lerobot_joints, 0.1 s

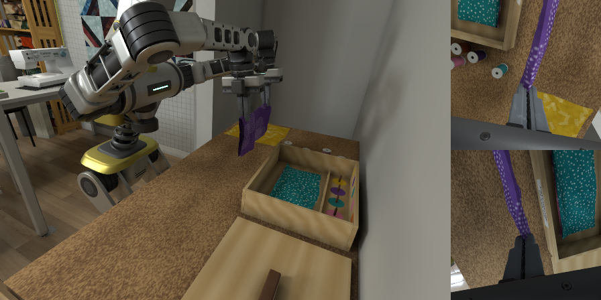R joints 124 10 -99 94 -66 85 -6, 395 26 1010, 15 -1 -99, 99 -5 15, 2. L joints 104 54 -77 113 100 -105 -33, 406 223 1010, 15 0 -99, -99 6 -15, 2. Torso joints 312. Base. Camera 610 -636 1241, -34 83 -44, 91 40 5
{"right_j1.pos": 123.5, "right_j2.pos": 10.0, "right_j3.pos": -98.9, "right_j4.pos": 94.2, "right_j5.pos": -65.7, "right_j6.pos": 84.8, "right_j7.pos": -5.9, "right_grip.pos": 2, "left_j1.pos": 104.3, "left_j2.pos": 54.5, "left_j3.pos": -77.1, "left_j4.pos": 112.6, "left_j5.pos": 100.2, "left_j6.pos": -104.7, "left_j7.pos": -33.4, "left_grip.pos": 2, "t1.pos": 311.9, "forward.pos": 0.0, "left.pos": 0.0, "turn_left.pos": 0.0}

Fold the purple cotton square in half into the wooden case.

{"right_j1.pos": 123.2, "right_j2.pos": 11.4, "right_j3.pos": -99.7, "right_j4.pos": 92.9, "right_j5.pos": -67.5, "right_j6.pos": 85.1, "right_j7.pos": -8.6, "right_grip.pos": 1, "left_j1.pos": 104.0, "left_j2.pos": 51.1, "left_j3.pos": -77.4, "left_j4.pos": 109.2, "left_j5.pos": 98.1, "left_j6.pos": -104.0, "left_j7.pos": -33.7, "left_grip.pos": 1, "t1.pos": 311.9, "forward.pos": 0.0, "left.pos": 0.0, "turn_left.pos": 0.0}
